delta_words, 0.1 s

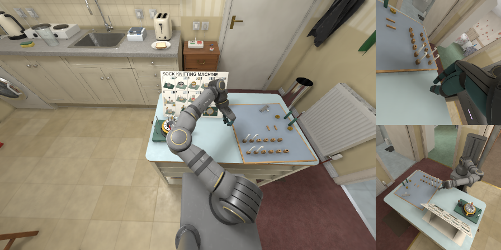R 214 553 410, 1 100 -1, 65 -1 -76, 1, tips 12 30 105, 13 49 106, 6 36 62. Base. Camera 698, 0 81 58, 100 0 0

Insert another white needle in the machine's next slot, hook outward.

R right 83 down 2 near 18 cw 18 open 1t500500500i500500500m500500500 B500500500
